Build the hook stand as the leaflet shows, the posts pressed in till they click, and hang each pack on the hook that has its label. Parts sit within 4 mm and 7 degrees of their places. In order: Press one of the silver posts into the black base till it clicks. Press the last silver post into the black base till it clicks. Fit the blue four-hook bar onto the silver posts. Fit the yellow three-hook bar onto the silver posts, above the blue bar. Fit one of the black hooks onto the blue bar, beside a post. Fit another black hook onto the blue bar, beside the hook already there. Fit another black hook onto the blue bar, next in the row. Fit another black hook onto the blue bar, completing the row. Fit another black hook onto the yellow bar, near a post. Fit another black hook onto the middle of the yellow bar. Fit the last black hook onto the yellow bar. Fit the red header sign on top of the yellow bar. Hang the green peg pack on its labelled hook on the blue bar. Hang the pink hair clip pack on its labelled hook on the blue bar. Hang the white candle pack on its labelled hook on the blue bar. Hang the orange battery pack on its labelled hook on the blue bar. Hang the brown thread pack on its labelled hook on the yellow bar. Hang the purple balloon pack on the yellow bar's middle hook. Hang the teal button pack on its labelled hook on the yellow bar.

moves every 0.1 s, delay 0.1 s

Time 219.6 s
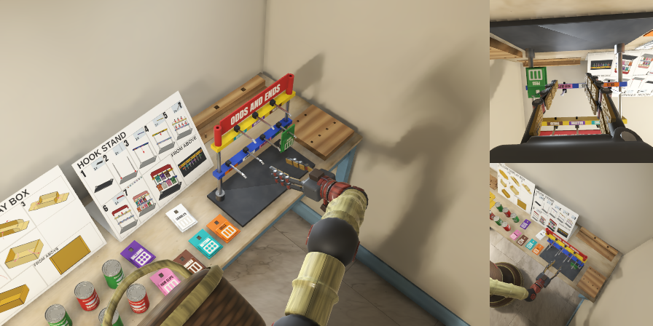C551 R528837513434538566429499430060e543743390

R462495463486500486500
R462498462486499486500
R463500463486499487500
R463503463486500487500
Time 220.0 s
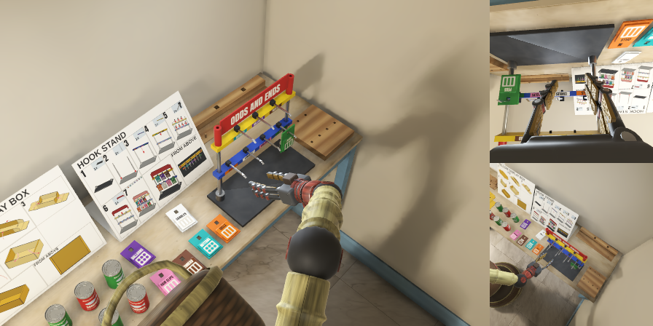C551 R515837500443559557429499430060e535732379

R463504463486500487500
R463504463486500486500
R463505462485500487500
R462506461486500487500
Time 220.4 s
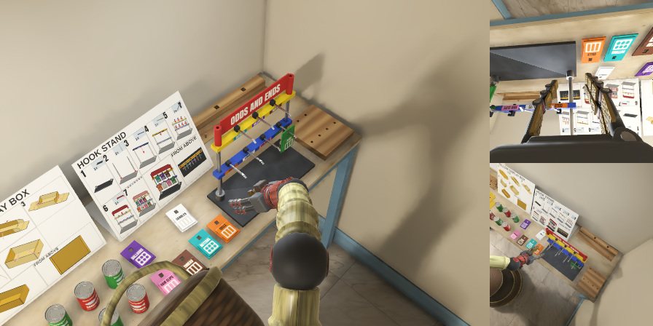C551 R498839482459581542428500431060e524720368

R462507461486499487500
R462507460487499488500
R463508460488500489500
R463509459489500491500
